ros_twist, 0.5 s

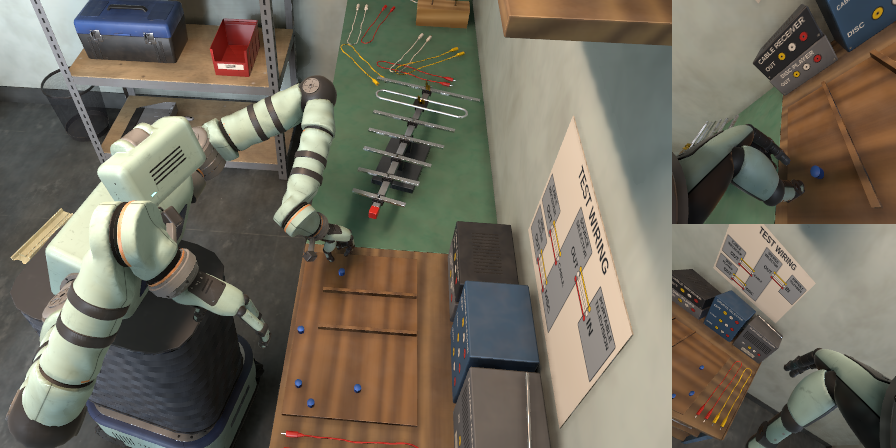R 483 -265 454, 0 0 -100, 100 0 0, 81, tips 13 -10 103, 18 89 104, 3 90 105. L 496 182 63, 0 0 -100, -74 -67 0, 14, tips 13 -21 104, 13 -58 105, 5 -37 62. Base. Camera 747 -603 1134, -20 62 -76, 95 31 -1

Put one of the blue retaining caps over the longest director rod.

right_twist: {linear: {x: 0.000, y: 0.000, z: 0.000}, angular: {x: 0.00, y: 0.00, z: 0.00}}
right_gripper: {position: 0.081}
right_thumb: {thumb_x: 0.000, thumb_y: 0.000, thumb_z: 0.000}
right_index: {index_x: 0.000, index_y: 0.000, index_z: 0.000}
right_middle: {middle_x: 0.000, middle_y: 0.000, middle_z: 0.000}
left_twist: {linear: {x: 0.012, y: -0.015, z: -0.018}, angular: {x: 0.01, y: -0.01, z: 0.02}}
left_gripper: {position: 0.014}
left_thumb: {thumb_x: 0.000, thumb_y: 0.000, thumb_z: 0.000}
left_index: {index_x: 0.000, index_y: 0.000, index_z: 0.000}
left_middle: {middle_x: 0.000, middle_y: 0.000, middle_z: 0.000}
cmd_vel: {linear: {x: 0.000, y: 0.000}, angular: {z: 0.000}}
